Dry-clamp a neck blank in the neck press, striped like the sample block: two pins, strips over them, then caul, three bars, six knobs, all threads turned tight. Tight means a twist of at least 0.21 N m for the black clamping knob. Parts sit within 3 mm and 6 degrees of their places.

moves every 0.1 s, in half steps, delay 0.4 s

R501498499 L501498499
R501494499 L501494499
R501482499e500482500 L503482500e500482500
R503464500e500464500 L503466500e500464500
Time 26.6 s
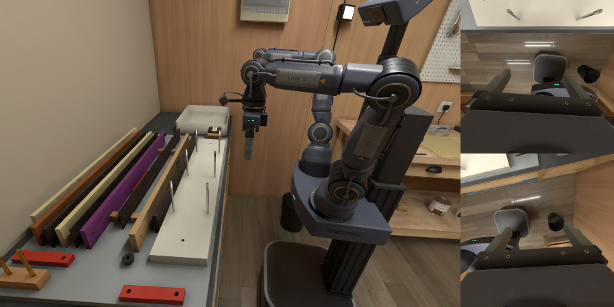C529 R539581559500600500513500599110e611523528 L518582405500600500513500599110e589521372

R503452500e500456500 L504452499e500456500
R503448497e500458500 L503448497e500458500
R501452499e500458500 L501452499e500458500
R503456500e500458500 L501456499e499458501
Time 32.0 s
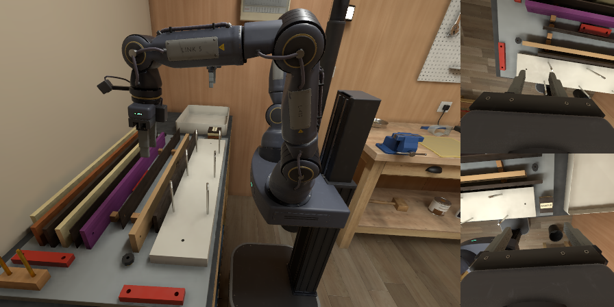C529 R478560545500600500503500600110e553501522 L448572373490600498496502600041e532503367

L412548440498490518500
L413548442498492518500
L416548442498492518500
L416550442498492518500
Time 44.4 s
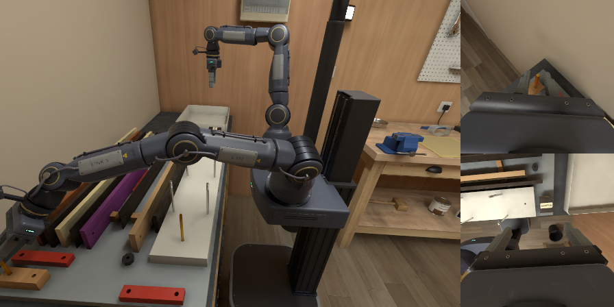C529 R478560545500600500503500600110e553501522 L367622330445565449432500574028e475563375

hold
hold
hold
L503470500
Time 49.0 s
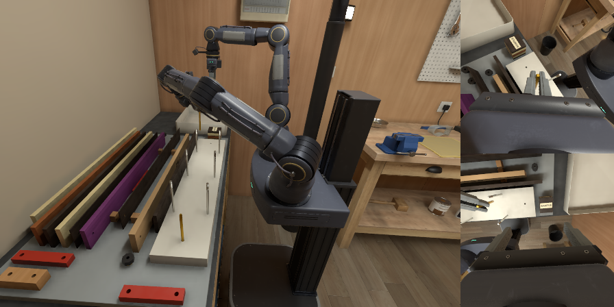C529 R478560546500600500503500600110e553502522 L470586513552571548573491433007e484547422

L511562517501500501500
R501498496 L501534501
hold
hold
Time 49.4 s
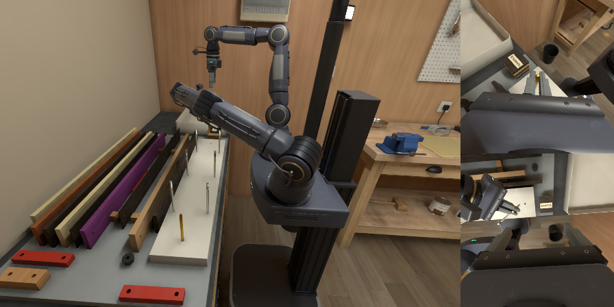C529 R478560546500600500503500600110e553502522 L478601528556566551568499426007e485556431

hold
hold
hold
hold
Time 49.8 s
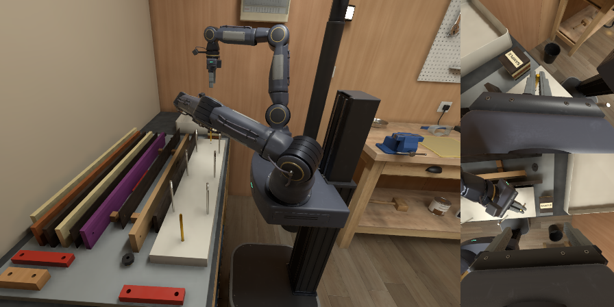C529 R478560546500600500503500600110e553502522 L480610531556566551568500426007e485560433

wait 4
L503506497
L503514497
L503518497
L503518497503500500500
hold
L503502497
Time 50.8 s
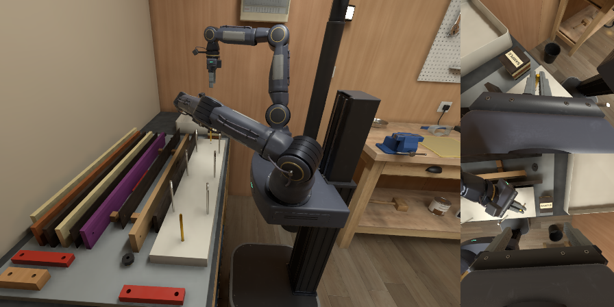C529 R478560546500600500503500600110e553502522 L480610531556566551568500426007e485560433

hold
hold
L503514497
L501528496500500500515
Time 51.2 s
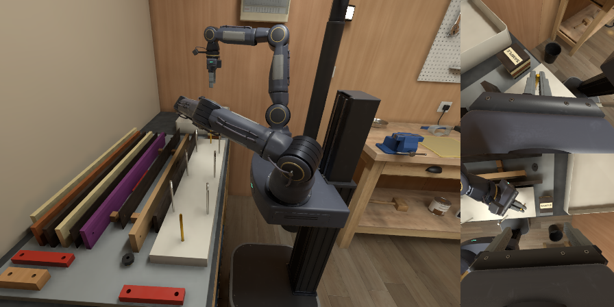C529 R478560546500600500503500600110e553502522 L480614530556565552568501426007e484562432

L501522496
hold
hold
hold
hold
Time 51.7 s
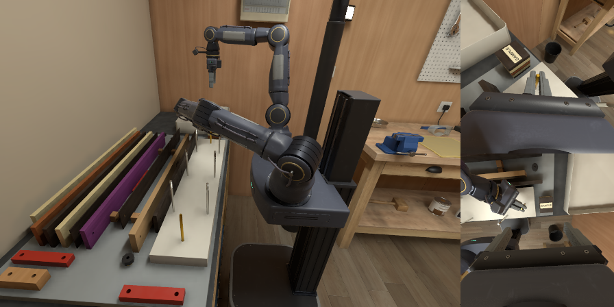C529 R478560546500600500503500600110e553502522 L480617530555565551568501426007e483564432

R476506493500504500460 L501472499
R446518488499508504460 L499444493499498501500
R417536480487516513460 L484426469493492498500
R399548473476526521500 L469422439486486494500
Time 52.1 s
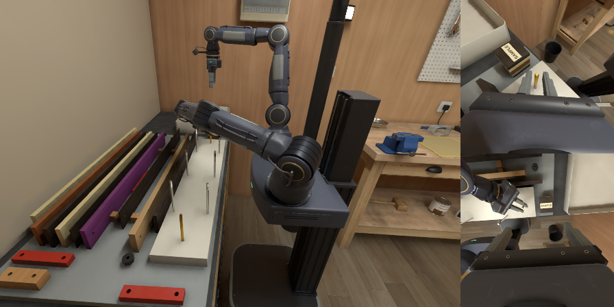C529 R478560546500600500503500600110e553502522 L480618530556565551568500426022e483564432

R390556470461532526500 L452442413476470493500e487442426
R390556470450534529460 L442466400469452491500
R392556471446538524460 L438480396468440490500
R393556473446544519460 L435488393468430490500
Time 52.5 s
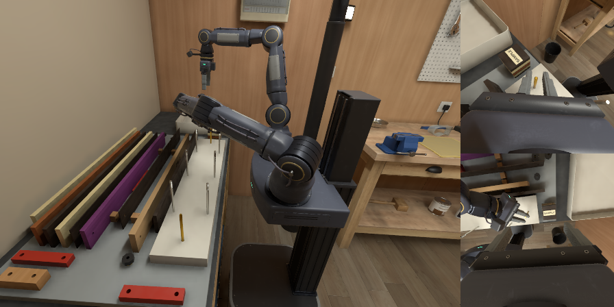C529 R467564544496600496509504599110e545503524 L478608528554566551570499428022e483558429

R393558475450550506460 L433492393472422488500
R396556478458554496466 L434496394476416487500
R397560483470562490500 L433500393479410484500
R400566485482570481500 L431502391482404481500
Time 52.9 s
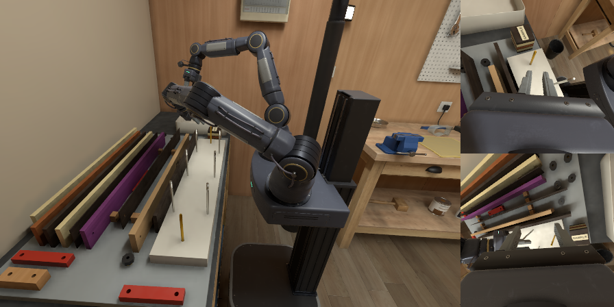C529 R440579537472589463533545583063e527512532 L463599505539575553591479464022e483539405

R398568487495574477500 L434502391488400479500
R400572491507576476500 L435504393490400479500
R403574494520576478500 L434506391496398479500
R411572497527568479500 L437506394500400477500
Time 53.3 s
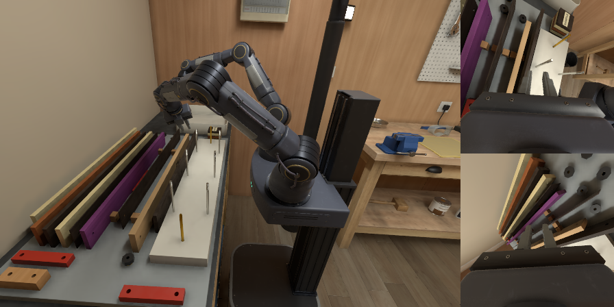C529 R419590533459579455560561552022e515521534 L450599485514582556592469522022e489528393

R431562497531550484500 L438508393503402477500
R452548499531528486500 L438510393505404479500
R477524500520514492500 L440510391506406480500
L441510393507410482500
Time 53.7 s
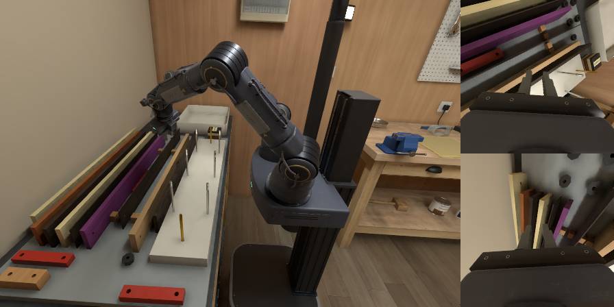C529 R398607532456588482588546512022e495531520 L435600461486585550545460580022e499517387

L441512390507412482500
L440514389507416485500
L440516389506424489500
L441516390503430492500
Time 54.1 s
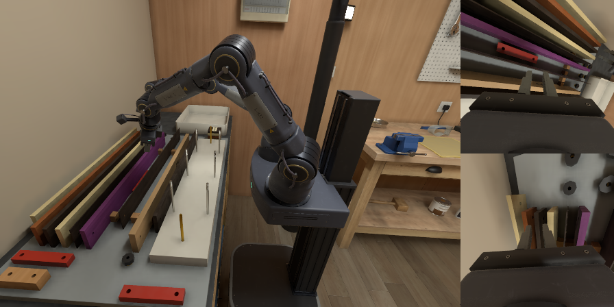C529 R386618531465593509593536496022e482548506 L420602438468588537474455585022e503514388

R501498499 L443518389502434493500
L444518390501442496500
R503498500501500499500 L443518389500448500500
L443520389499456501500
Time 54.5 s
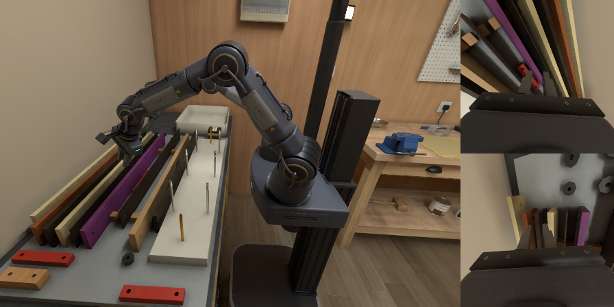C529 R386617532464593510593536496022e482547506 L407606413461590519424457549022e499517392

L445522394496474499500
L448526397493490496500
L458526416492500494500
L470524437493506496500
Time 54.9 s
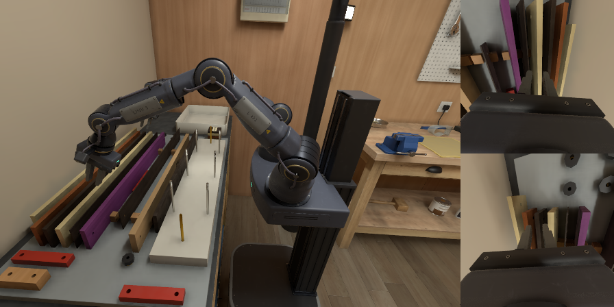C529 R386617532465593510593535497022e482548506 L392610386460592500408460506022e487530393

L486512469496506499500
hold
hold
L501498501
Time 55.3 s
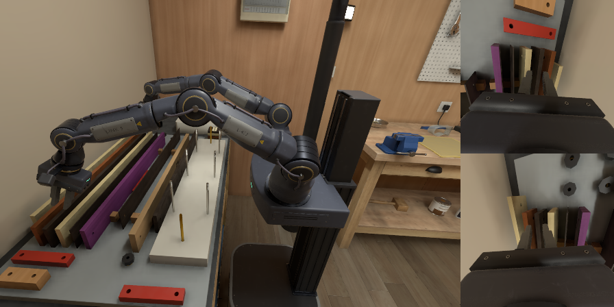C529 R386617532465593510593535497022e482548506 L382616368464593493407464501022e479545386

hold
hold
hold
hold
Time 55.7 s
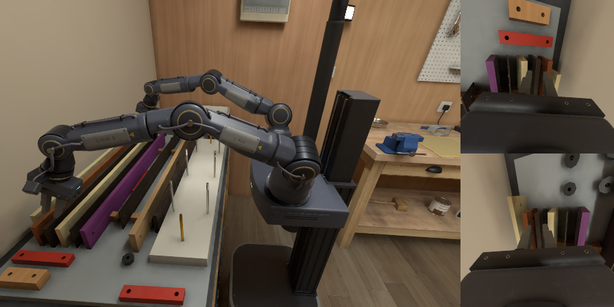C529 R386617532465593510593535497022e482548506 L380617364464593493407464504022e477550384

hold
R504498499 L504498501
R507498499 L506498503
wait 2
R503498500
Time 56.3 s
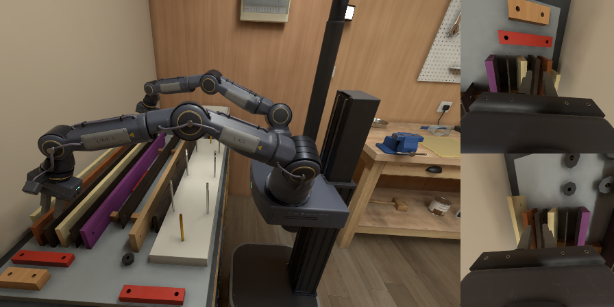C529 R386617532465593510593535497022e482548506 L379617364464593493407464504022e477550384

hold
R501504499 L500504500
R496516499499500501500 L496516499
R490530498 L490530498
R487542501 L486542500
